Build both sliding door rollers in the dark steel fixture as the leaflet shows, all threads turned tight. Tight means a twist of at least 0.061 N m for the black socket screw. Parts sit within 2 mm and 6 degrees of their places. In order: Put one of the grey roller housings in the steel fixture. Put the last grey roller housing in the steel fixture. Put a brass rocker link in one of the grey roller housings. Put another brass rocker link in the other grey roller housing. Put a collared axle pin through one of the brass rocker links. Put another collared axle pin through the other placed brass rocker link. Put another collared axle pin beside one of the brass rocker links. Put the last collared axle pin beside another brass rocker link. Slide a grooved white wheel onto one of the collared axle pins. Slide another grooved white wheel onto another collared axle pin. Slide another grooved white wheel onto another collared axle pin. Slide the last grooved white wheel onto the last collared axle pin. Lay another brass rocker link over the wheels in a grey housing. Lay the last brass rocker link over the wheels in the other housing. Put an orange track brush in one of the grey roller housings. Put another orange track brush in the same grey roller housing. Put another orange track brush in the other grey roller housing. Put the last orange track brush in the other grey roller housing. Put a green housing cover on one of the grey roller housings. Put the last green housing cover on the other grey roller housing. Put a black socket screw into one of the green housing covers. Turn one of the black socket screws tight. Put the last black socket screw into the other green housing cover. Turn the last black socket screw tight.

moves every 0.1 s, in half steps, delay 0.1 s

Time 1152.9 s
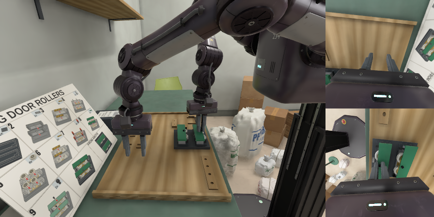C522 R535589404500600500400500499008e545468459 L475585361500600500400500506040e533487323

R501498502501614502500
R503498501500614500500
R503498501500612500500e489528516
R503500501500612500500
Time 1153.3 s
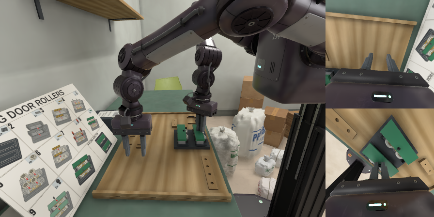C522 R535589404500600500435500576008e542475464 L475585361500600500400500506040e533487323

R503498501500612500500
R503498501500612500500
R503500501500614500500e492530510
R503498501500614500500
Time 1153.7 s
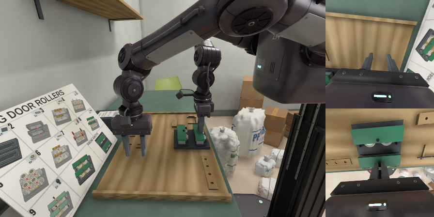C522 R535589404500600500516500599008e540481468 L475585362500600500400500506040e533487323

R503498501500614500500
R501498502500612500500e495528510
R501498502500612500500
R503498501500612500500
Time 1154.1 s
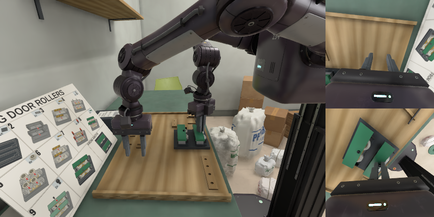C522 R535589404500600500586500551008e538487471 L475585362500600500400500506040e533487323

R503500501500614500500e498514504
R503500501500614500500e500496493
R502498499500612500500
R502498499500612500500e499502503
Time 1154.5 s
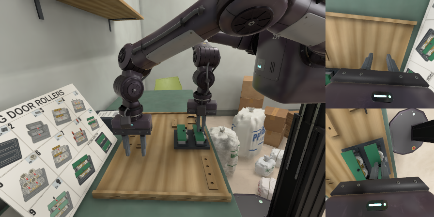C522 R535589404500600500594500466008e538490471 L475585362500600500400500506040e533487323

R501498502500614500500e500498500
R501498502500606500510
R503500501500564500507
hold
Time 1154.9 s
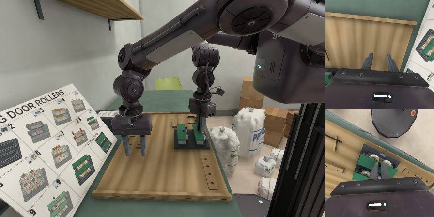C522 R535589404500600500542500409008e538492472 L475585361500600500400500506040e533487323

R501498502500502500500
hold
hold
R503500501
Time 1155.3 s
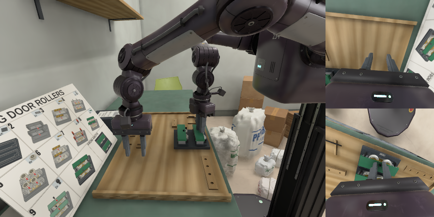C522 R535589404500600500538500408015e537493472 L475585361500600500400500506040e533487323

hold
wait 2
R503498501498452501500e503484493
R503498501498404501500
R503498501500388500500
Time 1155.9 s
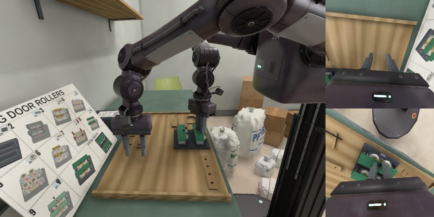C522 R535589404500600500561500421015e538492472 L475585362500600500400500506040e533487323

R503498501500386500500e504472488
R500498500500386500500
R503498501500388500500
R503500501498388501500e507470489
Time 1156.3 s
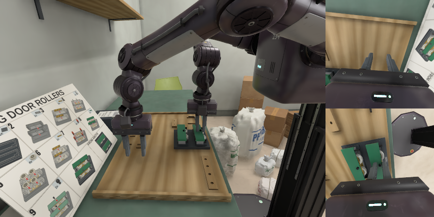C522 R535589404501600500600500496015e539485469 L475585361500600500400500506040e533487323

R502500503498388501500
R501498502500388500500
R503498501500386500500e509472480
R503498501500386500500
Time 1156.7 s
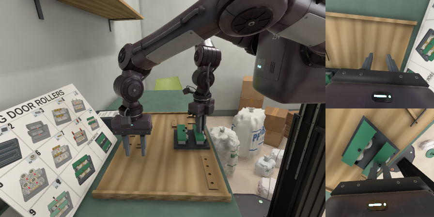C522 R535589404501600500568500574015e540479466 L475585362500600500400500506040e533487323

R503498501498388501500
R503498501498388501500e511470479
R501498502500386500500
R501498502500388500500
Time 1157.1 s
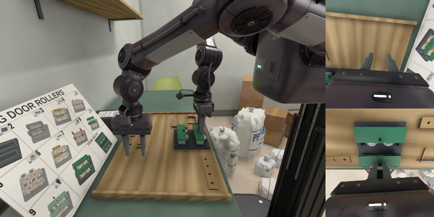C522 R535589404500600500486500599015e543472462 L475585362500600500400500506040e533487323

R503498501498388501500e516472476
R503500501498386501500
R501498502500386500500
R503498501500388500500
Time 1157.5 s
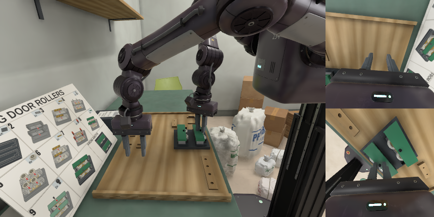C522 R535589404500600500415500553015e546466456 L475585361500600500400500506040e533487323

R503498501500388500500e519476467
R502498503500388500500e512486481
R501498502500388500500e502498496
R503500501499388498500e498502501
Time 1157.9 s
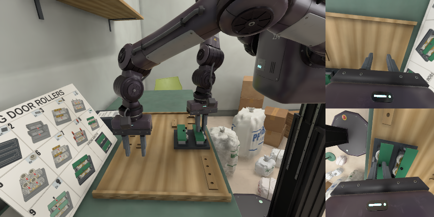C522 R535589404500600500405500469015e550461451 L475585361500600500400500506040e533487323

R502500503499386498500e498502501
R501498502500386500500e501498497
R503498501498394501486
R503498501500436500500
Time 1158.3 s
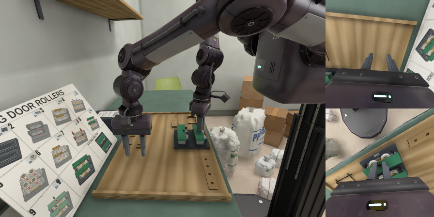C522 R535589404500600500462500407015e550460450 L475585362500600500400500506040e533487323

R503498501500480500500
hold
R501500502
hold
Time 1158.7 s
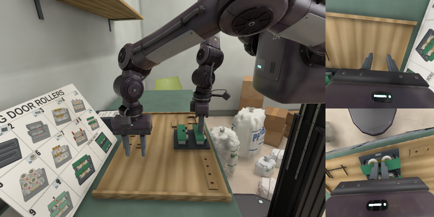C522 R535589404500600500480500402008e552459449 L475585361500600500400500506040e533487323

hold
hold
R501500502500548500500
R501500502500596500500
R501500502500612500500
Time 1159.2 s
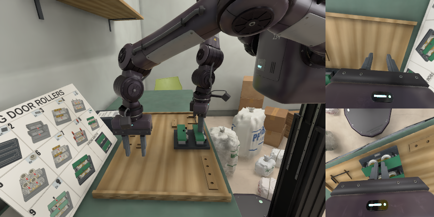C522 R535589404500600500456500410007e551460450 L475585361500600500400500506040e533487323

R501500502500614500500e481526523
R503500501501614502500
R503500501501612502500
R503500501500612500500
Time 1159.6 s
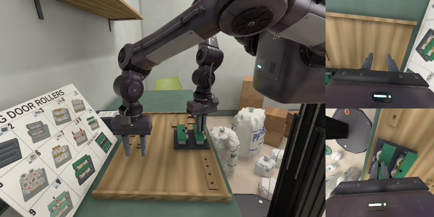C522 R535589404500600500403500477007e546465456 L475585361500600500400500506040e533487323

R501500502500614500500
R501500502500612500500e486530523
R503500501498612501500
R503500501500614500500
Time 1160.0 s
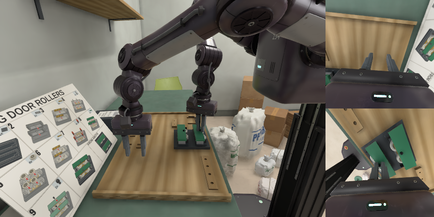C522 R535589404500600500420500560007e543472462 L475585361500600500400500506040e533487323

R503500501500614500500e488530515
R503500501500612500500
R503500501500612500500
R503500501500612500500
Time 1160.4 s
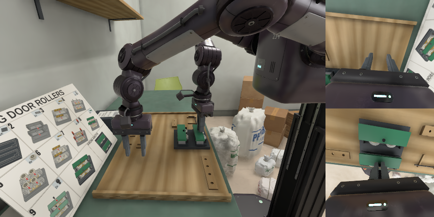C522 R535589404500600500494500600007e540479466 L475585361500600500400500506040e533487323

R503500501500612500500e493528511
R502500499500614500500
R502500499500614500500
R502500499500612500500e495528510
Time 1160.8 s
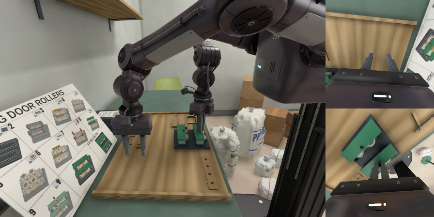C522 R535589404500600500573500568007e539486470 L475585362500600500400500506040e533487323

R503500501500612500500
R502500499500614500500e498514504
R502500499500614500500e499504498
R502500499500612500500e498510501
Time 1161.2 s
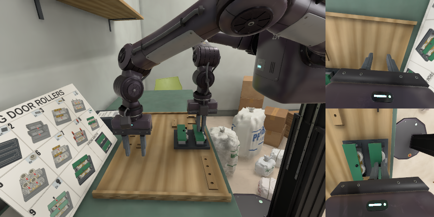C522 R535589404500600501599500487007e538491471 L475585362500600500400500506040e533487323

R502500499498612501500e500500504
R502500499498614501500e500500504
R502500499500606500510
R502500499500564500507
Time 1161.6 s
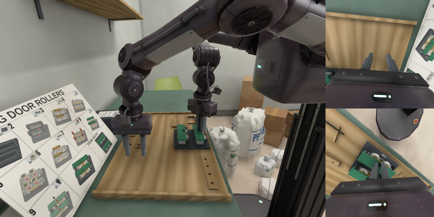C522 R535589404500600500555500416007e538491472 L475585362500600500400500506040e533487323

hold
hold
R503500501500500500500
hold
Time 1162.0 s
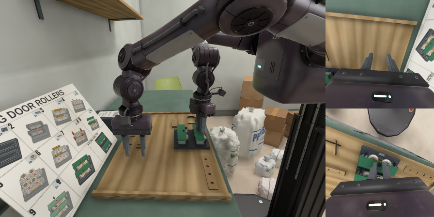C522 R535589404500600500538500408014e537493472 L475585361500600500400500506040e533487323

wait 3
R501498502500452500500e502486499
R501498502500402500500
R503498501500388500500e504472491
R503498501500388500500
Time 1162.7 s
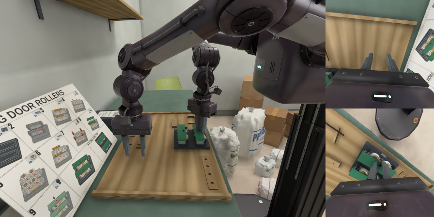C522 R535589404500600500569500428014e538491471 L475585362500600500400500506040e533487323

R501498502498386501500e506468491
R504500502500386500500
R504500502500388500500
R503498501500388500500e506474487
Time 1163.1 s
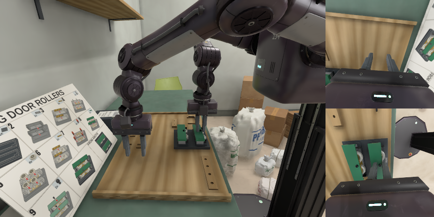C522 R535589404500600500600500507014e539484468 L475585362500600500400500506040e533487323

R501498502500386500500
R501498502500386500500e510470482
R503498501498388501500
R503498501498388501500e511470484
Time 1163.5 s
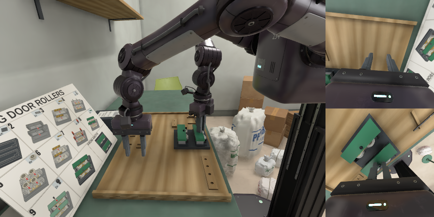C522 R535589404500600500559499581014e541477465 L475585361500600500400500506040e533487323

R501498502500388500500
R501498502500388500500
R503500501500388500500e513472475
R503500501500388500500
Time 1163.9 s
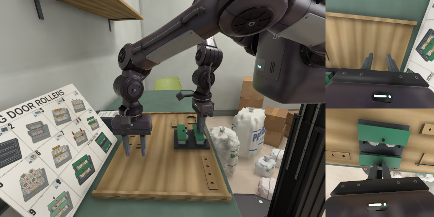C522 R535589404500600500476500597014e543471461 L475585361500600500400500506040e533487323

R501498502500386500500
R501498502500386500500e516474473
R503498501499388498500
R503498501499388498500e518476472
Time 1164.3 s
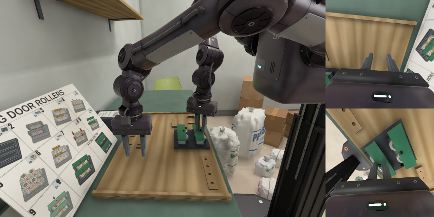C522 R535589404500600501410500543014e547464455 L475585361500600500400500506040e533487323

R501498502498388501500e511486484
R502498503498386501500e502496496
R504500502500386500500e497502499
R503500501500388500500e497504499
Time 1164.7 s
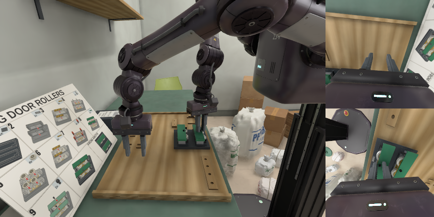C522 R535589404500600500409500459014e550461451 L475585361500600500400500506040e533487323

R503498501500388500500e501500494
R501498502500394500486
R503498501500436500500
R501498502500480500500
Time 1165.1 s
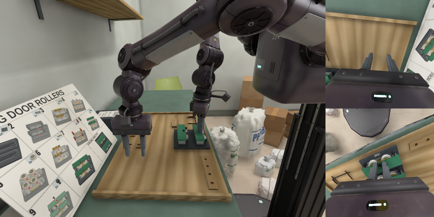C522 R535589404500600500471500404014e551459449 L475585362500600500400500506040e533487323

hold
R501500502500500500500
hold
hold
hold
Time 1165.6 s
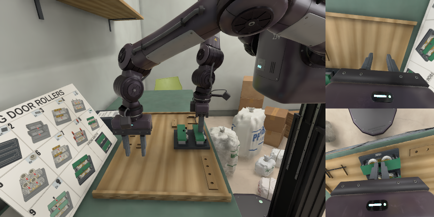C522 R535589404500600500480500402007e552459448 L475585361500600500400500506040e533487323

R501500502500550500500
R501500502500598500500
R501500502498610501500
R501500502498612501500
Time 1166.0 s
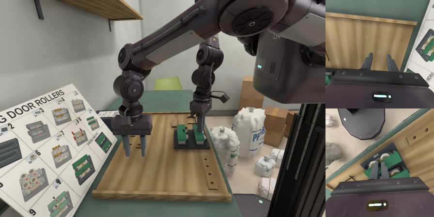C522 R535589404501600500437500422007e549461452 L475585361500600500400500506040e533487323

R501500502500614500500e483528525
R501500502500614500500
R501500502501612502500
R503500501500612500500
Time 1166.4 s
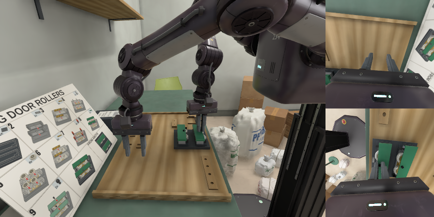C522 R535589404500600500400500499007e545467458 L475585361500600500400500506040e533487323

R503500501500612500500e485530521
R503500501500612500500
R503500501500614500500
R503500501500614500500e489530516
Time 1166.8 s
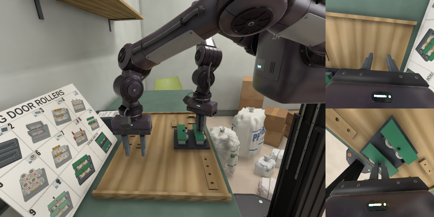C522 R535589404500600500435500576007e542474463 L475585361500600500400500506040e533487323

R503500501500612500500
R503500501500612500500
R503500501500614500500
R503500501500614500500e493528511
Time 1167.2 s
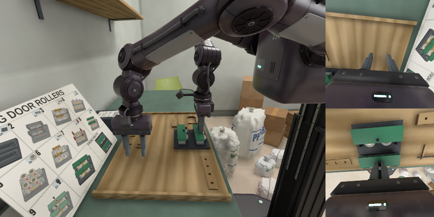C522 R535589404500600500516500599007e540481468 L475585361500600500400500506040e533487323

R503500501500612500500
R503500501500612500500
R502500499500612500500e495526510
R502500499500614500500
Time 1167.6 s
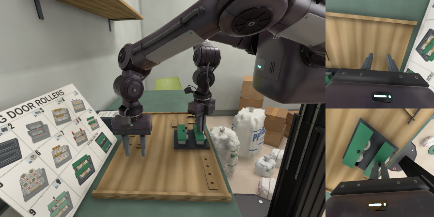C522 R535589404500600500586500551007e538488471 L475585362500600500400500506040e533487323

R502500499500614500500e497516507
R503500501500612500500e499502503
R503500501500612500500e499504503
R502500499500614500500e500498500
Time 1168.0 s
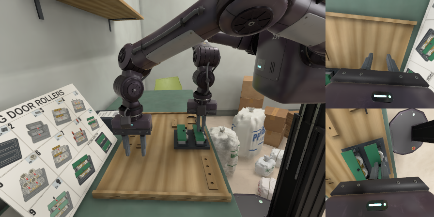C522 R535589404500600500594500467007e538491471 L475585362500600500400500506040e533487323

R502500499500614500500e499504498
R502500499500604500510
R501500502498564501507
R501500502498522501500
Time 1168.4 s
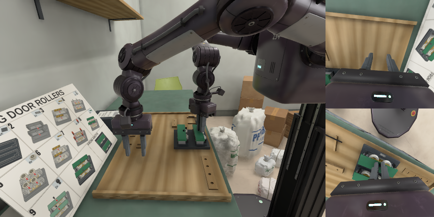C522 R535589404500600500542500409007e538492472 L475585362500600500400500506040e533487323

hold
hold
hold
hold
hold
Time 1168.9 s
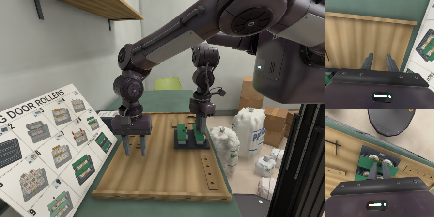C522 R535589404500600500538500407014e538493472 L475585361500600500400500506040e533487323

R503498501500450500500e501486494
R503498501500402500500
R503498501500388500500e504472491
R503498501500388500500
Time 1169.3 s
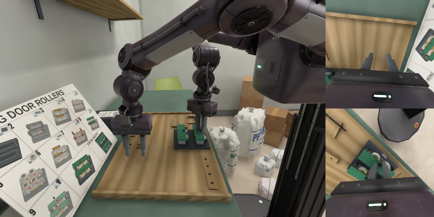C522 R535589404500600500576500436014e538491472 L475585361500600500400500506040e533487323

R500498500500388500500e504472488
R503500501500388500500
R503500501500386500500e506470487
R501498502500386500500
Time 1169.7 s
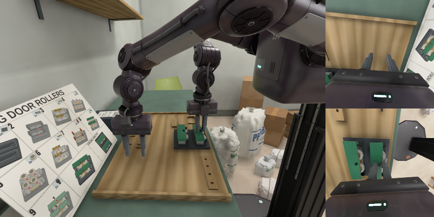C522 R535589404500600500599500517014e539484469 L475585361500600500400500506040e533487323

R501498502498386501500
R503498501498388501500e509470485
R503498501500388500500
R501498502500386500500
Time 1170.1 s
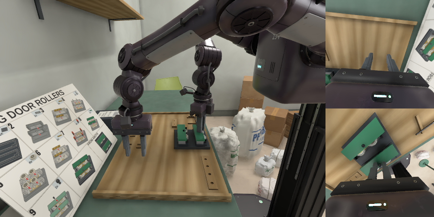C522 R535589404500600500550500587014e541477465 L475585362500600500400500506040e533487323

R501498502500388500500e511470479
R503498501500388500500
R503500501498386501500
R504500502498386501500e516472476
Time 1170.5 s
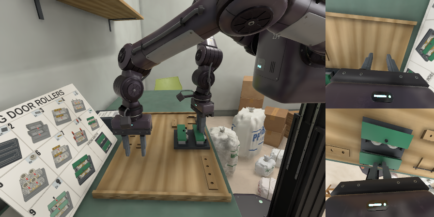C522 R535589404500600500465500594014e543471460 L475585361500600500400500506040e533487323

R502498503500388500500
R501498502500388500500
R502498499500388500500e517476471
R503498501500388500500
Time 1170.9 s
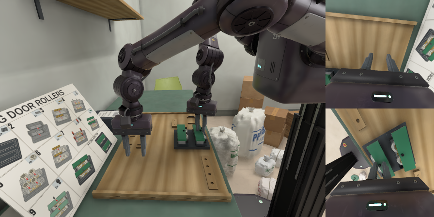C522 R535589404500600500406500533014e547464455 L475585361500600500400500506040e533487323

R501498502500386500500e509488485
R501498502499388498500e502498496
R504500502499388498500e498502501
R502500503500386500500e497502502
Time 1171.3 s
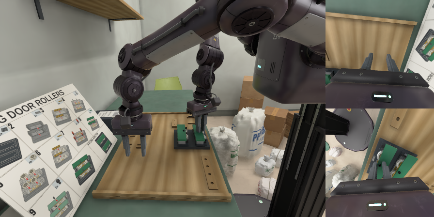C522 R535589404500600500414500449014e550461451 L475585361500600500400500506040e533487323

R503498501500386500500e501498494
R503498501500396500486
R503498501500436500500
hold
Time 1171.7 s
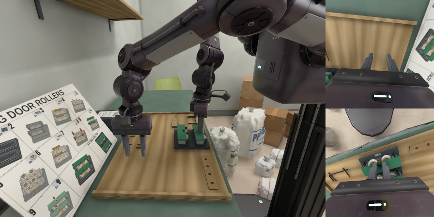C522 R535589404500600500476500403014e551460449 L475585361500600500400500506040e533487323

R501500502
R501500502498500501500
hold
hold
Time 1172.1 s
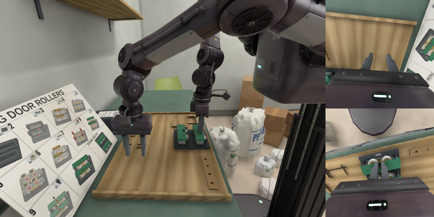C522 R535589404500600500480500402008e552459449 L475585361500600500400500506040e533487323

hold
R501500502500550500500
R501500502500598500500
R501500502500612500500
R501500502500612500500
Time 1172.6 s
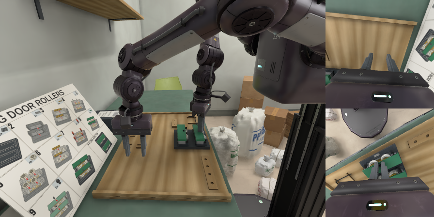C522 R535589404500600500446500416007e549461452 L475585361500600500400500506040e533487323

R501500502500612500500e481528526
R501500502498612501500
R501500502501614502500
R503500501500614500500
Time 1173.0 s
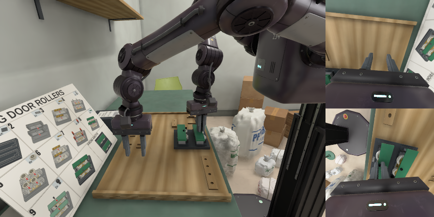C522 R535589404500600500401500487007e545468459 L475585361500600500400500506040e533487323

R503500501500612500500e487530520
R503500501500612500500
R503500501500614500500
R503500501500612500500e489530516
